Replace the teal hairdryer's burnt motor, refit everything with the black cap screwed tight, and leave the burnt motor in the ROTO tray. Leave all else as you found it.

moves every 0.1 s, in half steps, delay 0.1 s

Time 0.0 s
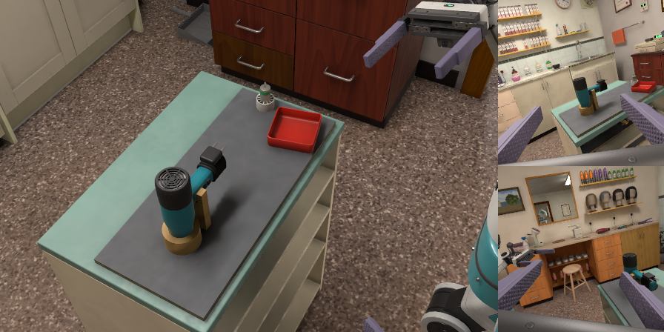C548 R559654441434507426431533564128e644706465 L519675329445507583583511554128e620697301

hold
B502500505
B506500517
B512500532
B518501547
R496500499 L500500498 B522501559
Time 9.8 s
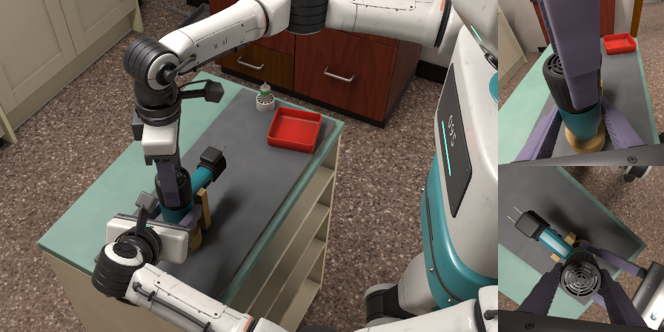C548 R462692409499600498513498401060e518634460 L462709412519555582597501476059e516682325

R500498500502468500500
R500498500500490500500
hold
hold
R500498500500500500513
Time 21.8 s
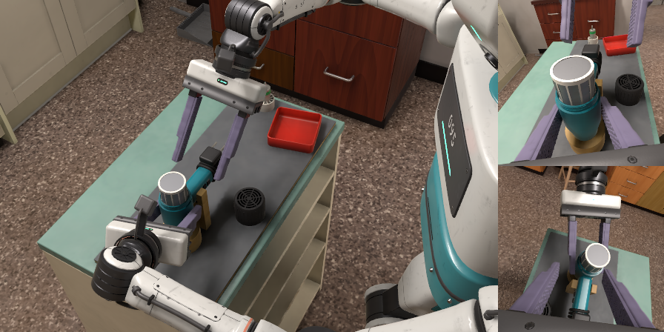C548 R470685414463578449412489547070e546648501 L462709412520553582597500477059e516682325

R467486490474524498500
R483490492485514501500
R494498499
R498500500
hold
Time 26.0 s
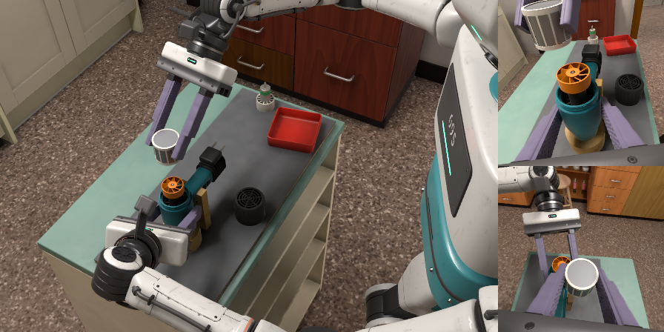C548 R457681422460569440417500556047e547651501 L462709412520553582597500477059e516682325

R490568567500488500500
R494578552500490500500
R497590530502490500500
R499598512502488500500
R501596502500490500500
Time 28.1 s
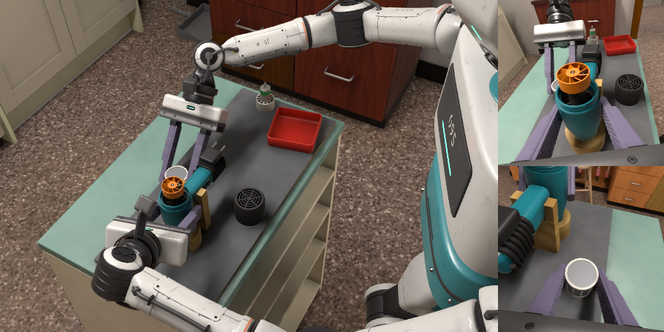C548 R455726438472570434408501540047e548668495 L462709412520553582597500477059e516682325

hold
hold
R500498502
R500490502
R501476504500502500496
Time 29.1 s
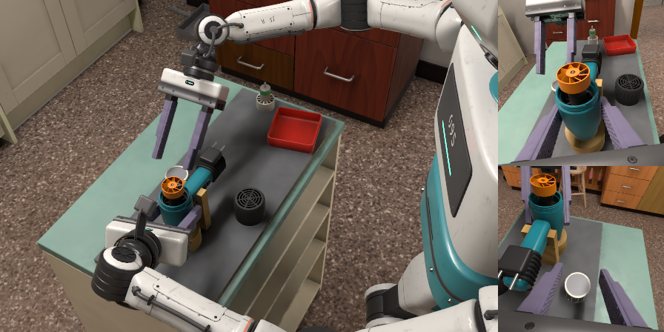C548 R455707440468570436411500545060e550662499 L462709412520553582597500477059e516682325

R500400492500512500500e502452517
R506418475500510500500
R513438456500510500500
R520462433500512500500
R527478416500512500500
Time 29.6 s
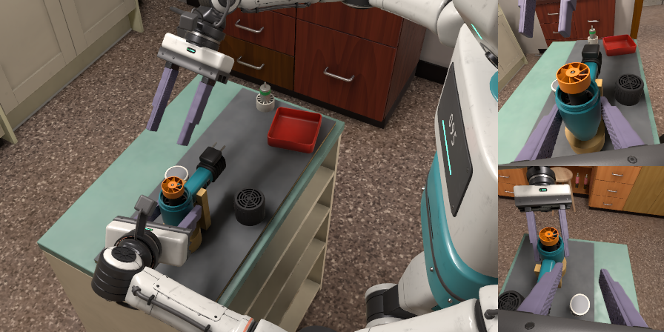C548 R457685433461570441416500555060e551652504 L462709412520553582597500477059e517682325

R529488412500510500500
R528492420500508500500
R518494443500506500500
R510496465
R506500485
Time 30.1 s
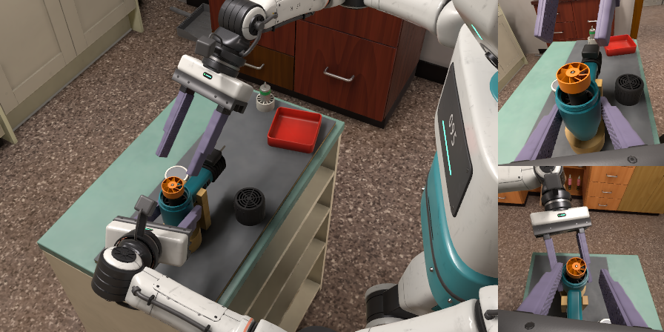C548 R463682413456571445421499562060e547650501 L462709412520553582597500477059e517682325

R501500496
R500500500
hold
R500502500500502500492
R497506497
R496514493
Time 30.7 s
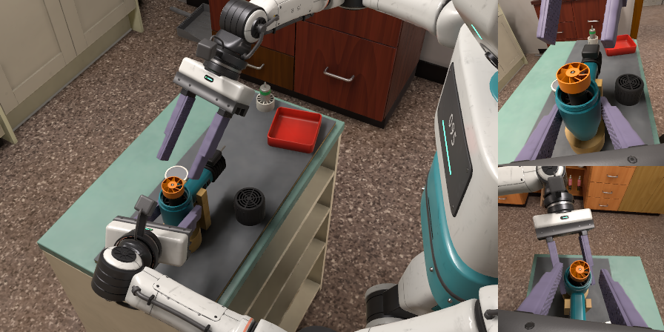C548 R464682412456571445421499562060e546650501 L462709412520553582597500477059e517682325

R491526487
R488536483
R486536480
R488530483498500500500
R491520487
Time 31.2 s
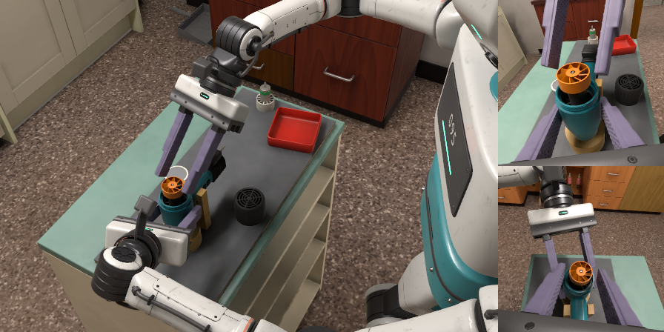C548 R461690408456571445422499562052e544653498 L462709412520553582597500477059e517682325

R493510494500500500500
R499504498
hold
hold
R500500500500500500460
R500500500500500500460
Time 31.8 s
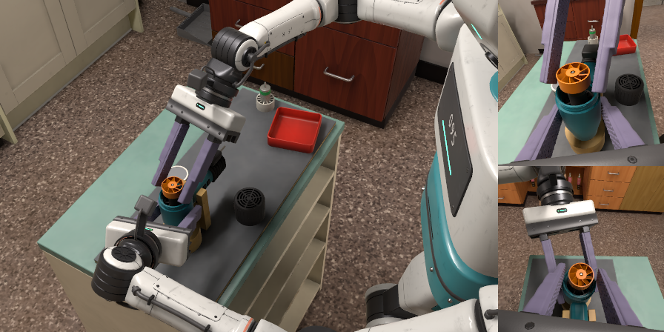C548 R460692406456571444421500562052e543655496 L462709412520553582597500477059e517682325

R500500500500500500460
R500500500500500500463
hold
R500496500 L500504498
R500490500 L500508498
R500478500 L500512498
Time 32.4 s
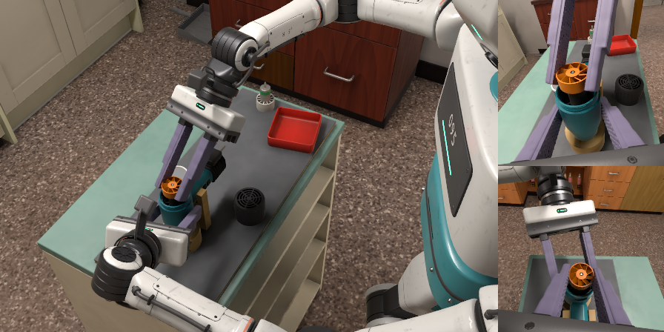C548 R460692406456571444421500562036e543655496 L462709412520553582597501476059e517682325

R498466500 L500514498
R498450500
R498444500
R501444502 L500514500500500500500
R501464502
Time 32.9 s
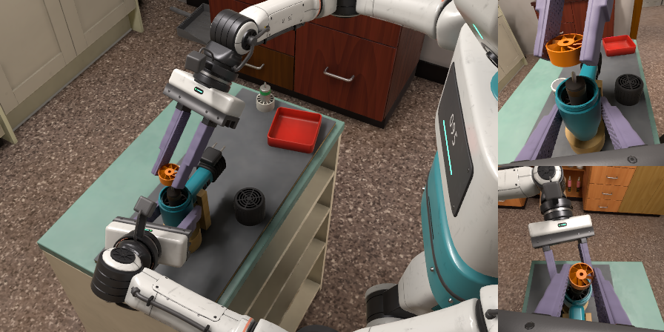C548 R460682406456570444422500562036e541651496 L462709411520553583597500476059e516681325

R498478500 L500510500
R498488500 L502506500
R498494500 L502504500
L500500500
hold
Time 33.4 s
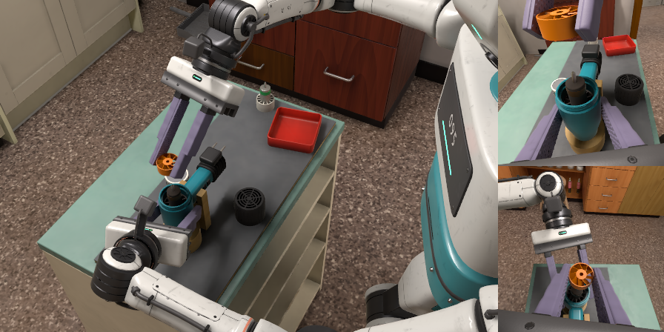C548 R460677407456571444421500562036e541649496 L462709412520553582597500476059e516682325

hold
R505504512500502500500
R510508527500506500500
R518516554500512500500
R527524575500516500500
R534528590500518500500e577498554
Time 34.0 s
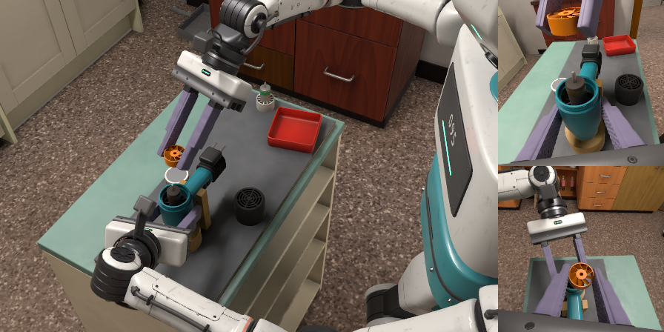C548 R463680415452570448426500567036e546649500 L462709412520553582597500476059e516681325

R536530599500520498500e588490554
R537532602500522498500
R537532602500522498500
R537530602500522500500
R537530602500522500500
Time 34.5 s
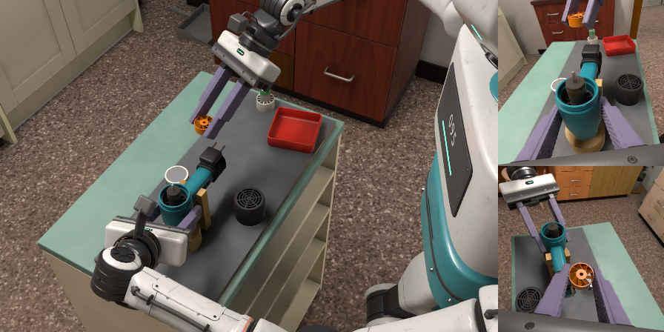C548 R473688442443571458441500581036e570647514 L462709412520553582597500476059e516681325

R539530602500522498500
R539530602500520498500
R537532602500520498500
R537532604500522500500
R539530604500524500500
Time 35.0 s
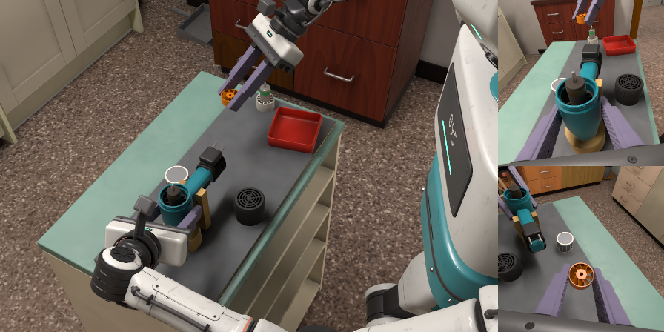C548 R484696471436571470458501591036e594640518 L462709412520553582597500476059e516681325

R539530602500522498500
R535528595502520499500
R531524584502518500500
R524518561500514500500e526490494
R513512538500508500500
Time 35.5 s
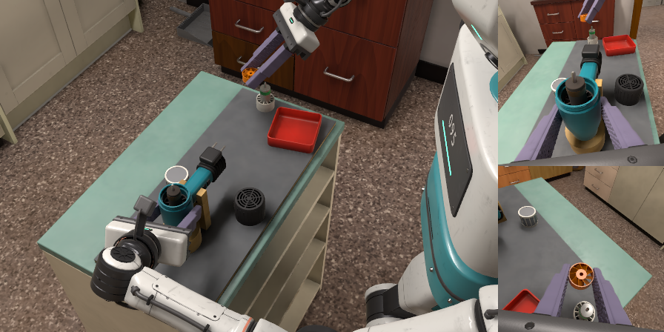C548 R493704496431571483476500597036e609630516 L462709412520553582597500476059e516681325

R504506517
R501502504500502498500
hold
R500500498500500500500
hold
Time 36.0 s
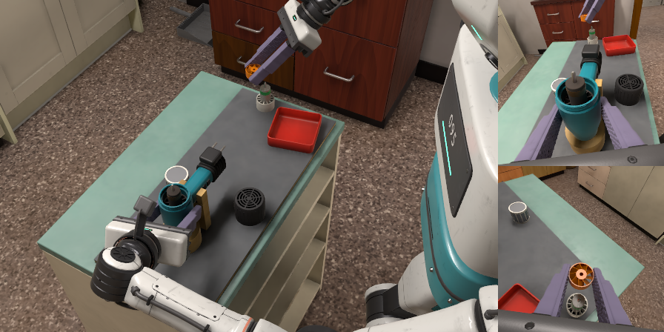C548 R494705499431571485479500598036e611630516 L462709412520553582597500476059e516682325

hold
R505506503
R515512506
R522520510
R526526510
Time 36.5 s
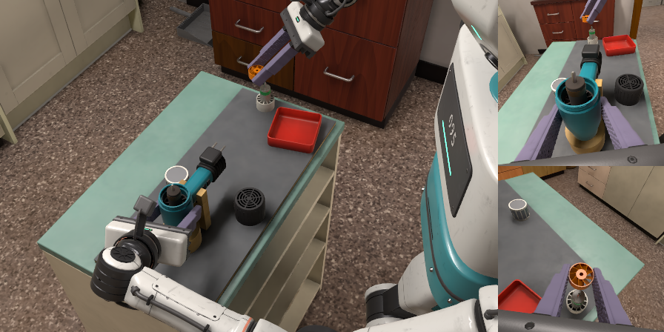C548 R497707500431571485479500598036e612629516 L462709412520553582597500476059e516682325

R518524509
R511520505
R506516501
R500514498
R498510500
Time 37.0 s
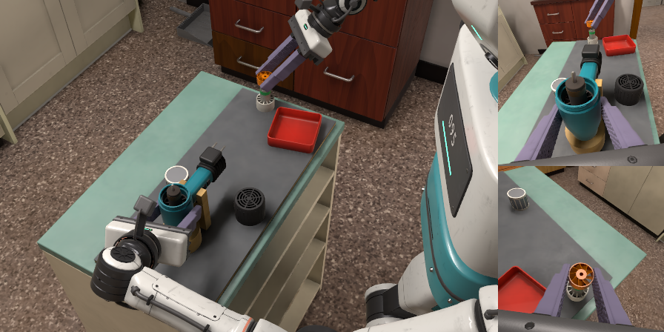C548 R500712502431571485479500598036e613628515 L462709412520553582597500476059e516682325

R500506500
hold
hold
R500506500
R500512500
R500522500501500496500
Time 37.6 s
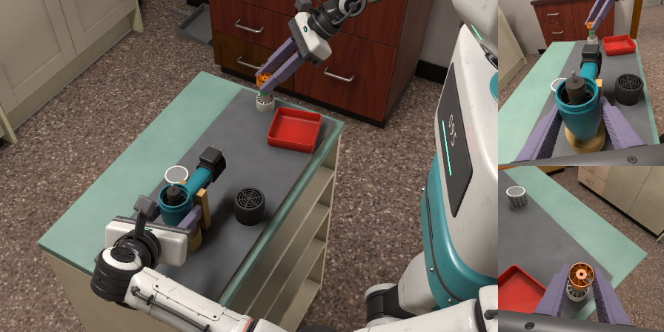C548 R500713502431571485479500598036e612629516 L462709412520553582597500476059e516682325

R502532500499500494500
R502536500499500494500 L500500500
R502536500502500492500
R504542501 L500500500
R504546501500498490500
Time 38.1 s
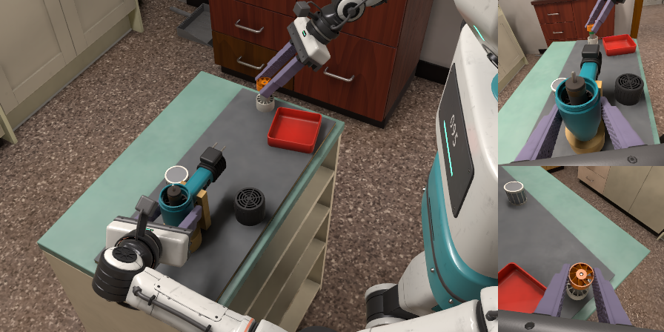C548 R500716502432572486479500598036e610630516 L462709411519553583597501477059e517682325

hold
R506540499
R506532499499500494500
R504524501499500496500
R504514501499500498500
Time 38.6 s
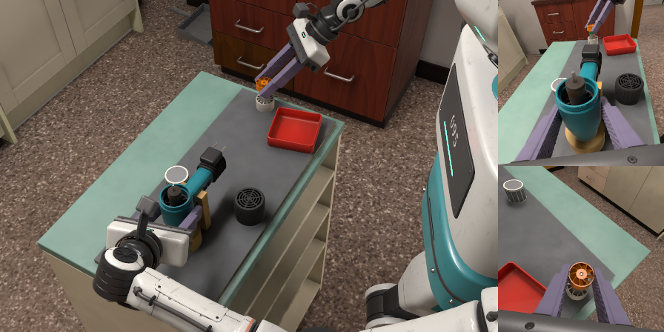C548 R500717502431571486479499598036e610630516 L462709411519553583597501477059e517682325

R504506499498500500518
R502506500498500500500
hold
hold
hold
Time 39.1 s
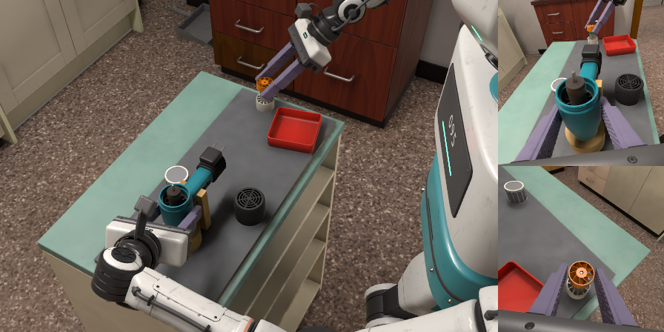C548 R500718502431571485479500598054e610630516 L462709411520553582597501476059e516682325

hold
R500496500
R502488499
R504476499500498498490
R506454499504494493500
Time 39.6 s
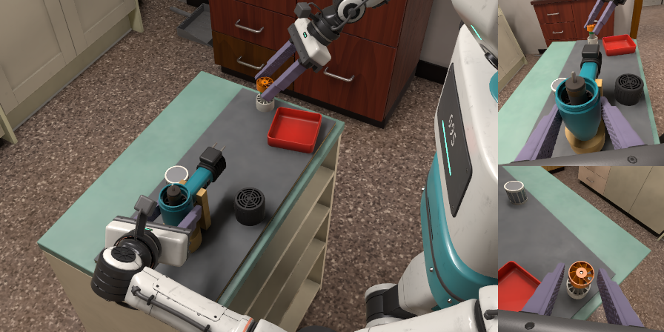C548 R500717502431571485479500598054e611629516 L462709412520553582597500476059e516682325

R505434497507490489500
R501426488507486487500
R492428475508484485500
R480444454510484484500
R471466431510484484500
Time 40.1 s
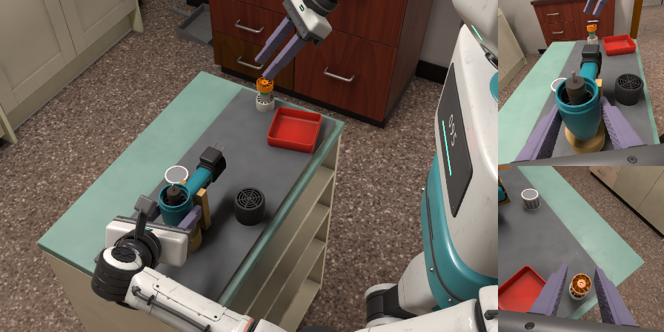C548 R501700499440578483469497595044e614627515 L462709412520553582597501476059e516682325

R465482417510484484500
R462490411510484484500
R459492406510484484500
R459492406510486484500e375548490
R459490408510486484500e370534477
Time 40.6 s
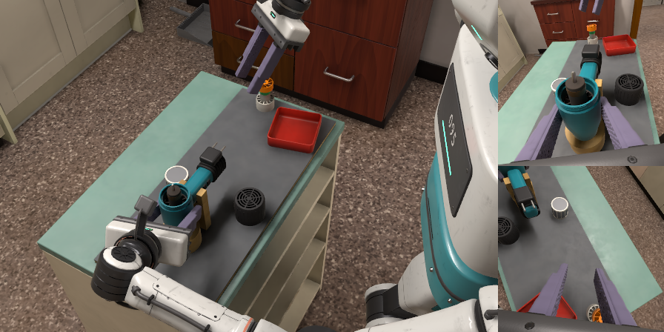C548 R491694477456588483454494589044e590641518 L462709412520553582597501476059e516682325

R461490406512484484500e367530462
R461494406510484484500
R459492406510484484500
R459490406510484484500
R459490406510484484500
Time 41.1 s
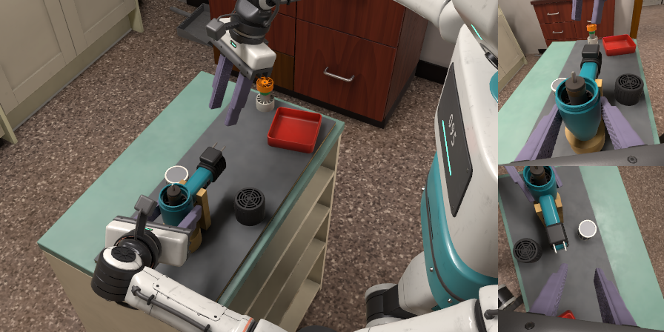C548 R480691451472595487441494580044e554648506 L462709412520553582597501476059e516682325

R461490406510484486500
R461490406510484486500
R459490408510484486500
R461488408510484486500
R463490415510484486500
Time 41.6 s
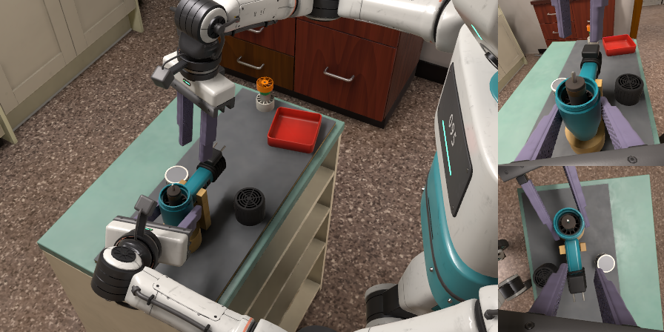C548 R469688426489599494429497570044e527644480 L462709412520553582597501476059e516682325

R467492426509486490500
R475494449506492493500
R485496470503496497500
R493498486
hold
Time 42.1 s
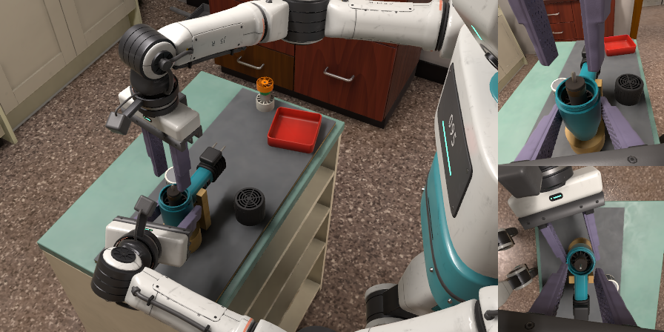C548 R461686409500600500422500562044e517637456 L462709411520553582597501476059e516682325

hold
R498506500500500500492
R498514500
R500524500
R500532500500500502500
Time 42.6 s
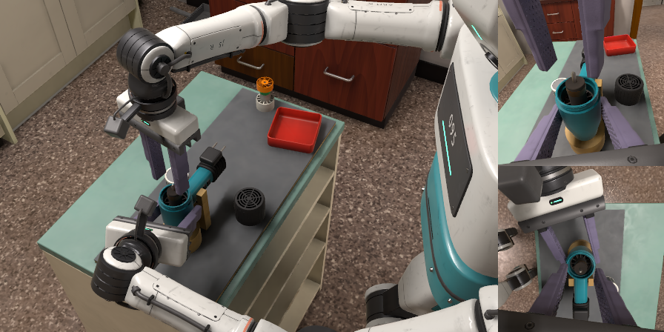C548 R461687408500600500422500562044e517637455 L462709411520553582597501476059e516682325

R498534500
R498528500
R500520500
R500510500
hold
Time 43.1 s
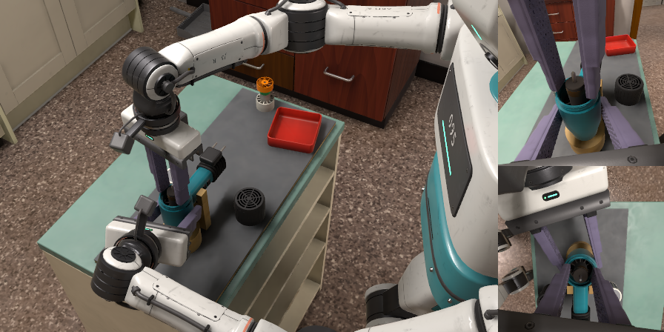C548 R461695408499600500422499562036e518641456 L462709411520553582597501476059e516682325

hold
R500500500500500500464
hold
hold
hold
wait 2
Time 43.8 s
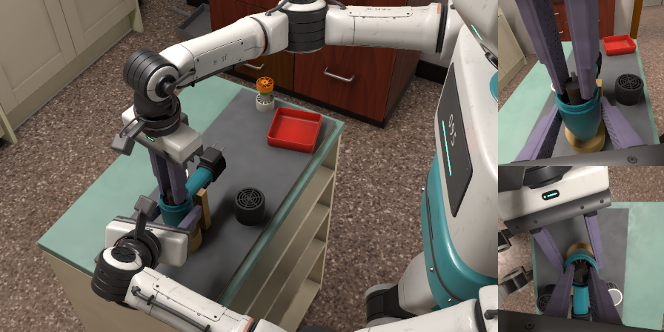C548 R461695408499600500422499562023e518642456 L462709411520553582597500476059e516682325

R498498500 L500502500
R498494500 L500506500
R500482500 L500510500
R500468500 L500512500
R500450500 L500514498
R500434498
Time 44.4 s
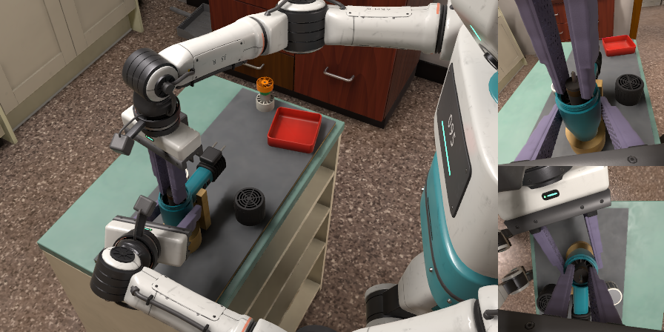C548 R461695408499600500422499562023e518641456 L462709412520553583597501476059e516681325

R500432498
R500418498
R500416498e500442490 L502518499
R502436500e502444492 L502510499
R502462507e504458499 L502506499
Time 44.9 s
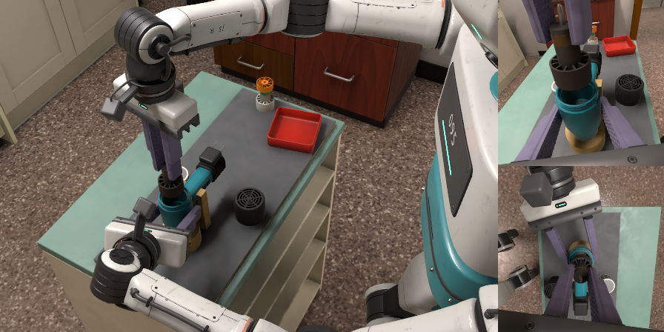C548 R461677408498600499422499562023e517631455 L462709412520552583597501476059e516681325

R507464512e508462510 L500502498
R521472526500502500500e514468536 L502500499
R537490544500504500500e521482567
R551510562500506498500e530500590
R560524574499506498500e539508602
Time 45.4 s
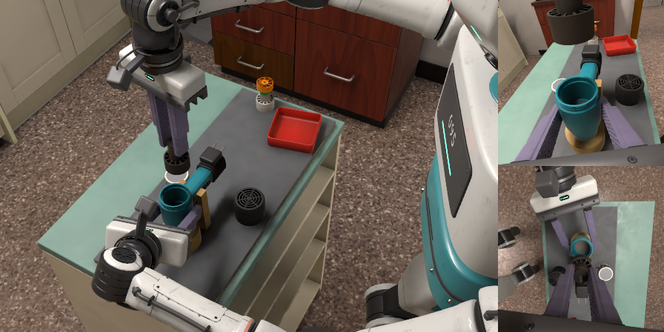C548 R466669413498600500422498563023e521621462 L462709412519553583597501476059e517682325

R565532580499506498500e545518602
R567532580501508496500e553522595
R567530580501508496500e555524585
R567530580500508498500e564524583
R567532580500506498500e571522579
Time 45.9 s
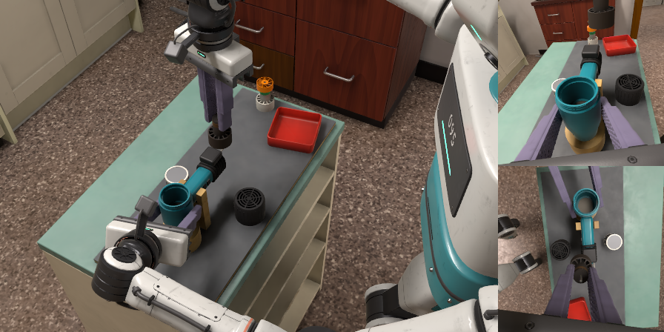C548 R483676435499600500427499568023e534626489 L462709412519553583597501476059e517682325

R567530580500506498500e577520572
R567530580501508496500e581518565
R567530580501508496500e583522557
R565530580500508498500e589516550
R565530580502506499500e596512546
